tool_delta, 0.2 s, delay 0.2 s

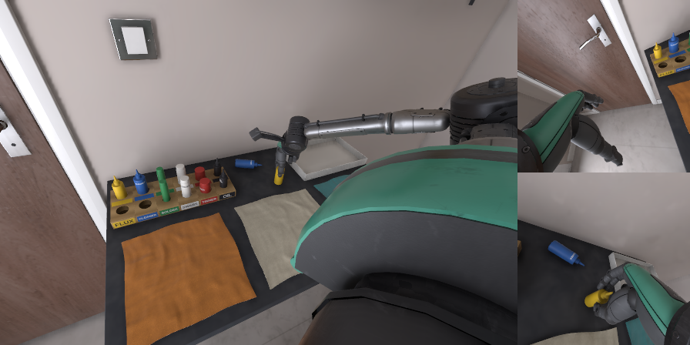R 110 466 594, 0 100 0, 8 0 100, 24, tips 15 26 124, 24 65 125, 6 65 126, -10 40 66, -21 39 60. L -359 331 128, 0 100 0, 77 0 -64, 96, tips 15 12 123, 21 -106 124, 4 -106 125, -13 -107 122, -28 -104 102. Base. Head -50 35. Camera 524, 5 63 77, 100 -8 0

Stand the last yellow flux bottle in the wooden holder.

R500500500500500500484t500505499i499497499m500496499r500500500l500500500 L500500500
